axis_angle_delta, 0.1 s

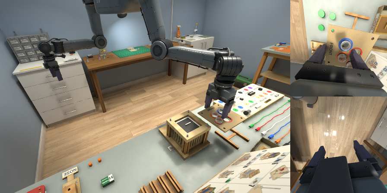R 393 -313 173, 0 0 -100, 0 -100 0, 94. L 103 684 160, 0 0 -100, 34 94 0, 76. Base. Camera 663 776 565, -62 -57 -54, -65 76 -5

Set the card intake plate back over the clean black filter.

right position: 0.0 0.0 0.0
left position: 3.8 -4.1 0.0; rotation: -0.85 0.25 -0.47 0.2; gripper: 7.0
